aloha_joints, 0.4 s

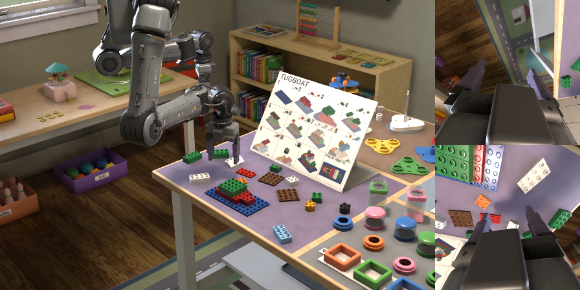R joints -16 20 -47 116 49 -91 123, 229 -120 71, 0 0 -100, -86 51 0, 77. L joints -33 -2 9 131 19 -99 -27, 233 315 140, 0 0 -100, 0 -100 0, 94. Torso joints 624. Base. Camera -49 -1820 952, 14 89 -44, 99 -17 -3
[-0.571, -0.040, 0.156, 2.291, 0.323, -1.728, -0.472, 1.00, -0.281, 0.346, -0.827, 2.022, 0.850, -1.591, 2.141, 0.82, 0.624, 0.000, 0.000, 0.000]

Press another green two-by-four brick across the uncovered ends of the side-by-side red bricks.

[-0.571, -0.041, 0.156, 2.291, 0.324, -1.728, -0.474, 1.00, -0.103, 0.227, -1.038, 1.845, 0.753, -1.609, 2.169, 0.82, 0.624, 0.000, 0.000, 0.000]
